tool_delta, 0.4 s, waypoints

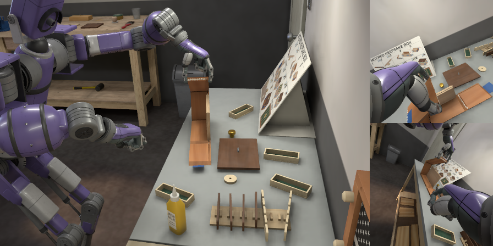R -184 535 847, 12 98 13, 66 -18 73, 0, tips 32 78 95, 29 110 122, 6 40 64, -10 37 59. L 19 428 1147, -3 99 -17, -100 -2 6, 46, tips 15 -6 125, 14 -88 125, 6 -45 62, -10 -43 56. Base. Camera 1507, -3 46 89, 100 6 0

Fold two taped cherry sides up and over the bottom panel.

R500500500500500500500t501500500i500500500m500499501r500500500 L534497536500500501484t499488499i502512500m500500500r500500500 B500500500
